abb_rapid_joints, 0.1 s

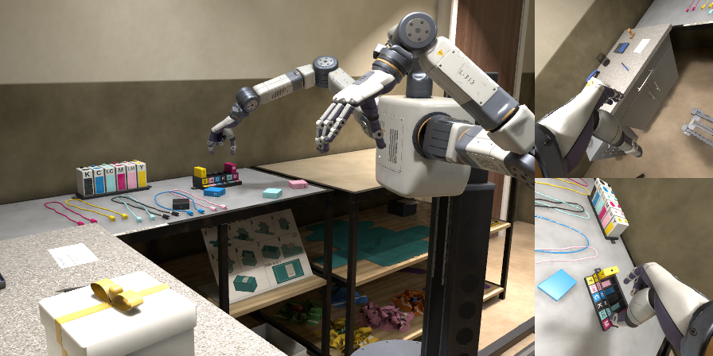R joints -25 122 10 95 85 -47 52, 562 -524 141, -4 -8 -100, 90 -44 0, 44, tips 15 7 124, 15 87 125, 6 44 74, -10 40 66, -21 39 60. L joints 98 88 -53 108 91 -97 20, 420 461 315, 0 0 -100, -100 0 0, 96, tips 15 12 123, 21 -106 124, 4 -106 125, -13 -107 122, -28 -104 102. Torso joints 577. Base. Camera 753 1340 458, -19 -96 -22, -98 19 0
T_ROB_R: MoveAbsJ [-25.4,122.0,9.7,94.7,84.9,-46.7,52.4], vmax, fine, tool0;
T_ROB_R: g_MoveTo 43.8;
T_ROB_R: Set_thumb [14.8,6.6,124.3];
T_ROB_R: Set_index [14.8,86.9,124.9];
T_ROB_R: Set_middle [6.5,43.9,74.3];
T_ROB_R: Set_ring [-9.7,40.4,65.9];
T_ROB_R: Set_little [-21.4,39.0,59.7];
T_ROB_L: MoveAbsJ [97.7,87.8,-53.3,107.9,91.3,-97.4,19.9], vmax, fine, tool0;
T_ROB_L: g_MoveTo 96.0;
T_ROB_L: Set_thumb [15.1,12.0,123.1];
T_ROB_L: Set_index [21.1,-105.7,124.2];
T_ROB_L: Set_middle [4.0,-106.2,125.3];
T_ROB_L: Set_ring [-12.5,-106.9,121.6];
T_ROB_L: Set_little [-28.1,-104.4,102.2];
Set_torso [576.7];
Set_base [0.0,0.0,0.0];

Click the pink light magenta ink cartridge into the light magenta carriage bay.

T_ROB_R: MoveAbsJ [-8.5,113.6,-1.1,102.7,86.1,-45.3,33.7], vmax, fine, tool0;
T_ROB_R: g_MoveTo 44.2;
T_ROB_R: Set_thumb [14.7,5.9,124.1];
T_ROB_R: Set_index [14.8,86.7,124.9];
T_ROB_R: Set_middle [6.5,43.9,73.8];
T_ROB_R: Set_ring [-9.7,40.5,66.0];
T_ROB_R: Set_little [-21.0,39.2,58.9];
T_ROB_L: MoveAbsJ [97.7,87.8,-53.4,107.9,91.2,-97.3,19.9], vmax, fine, tool0;
Set_base [-0.1,-0.1,0.0];
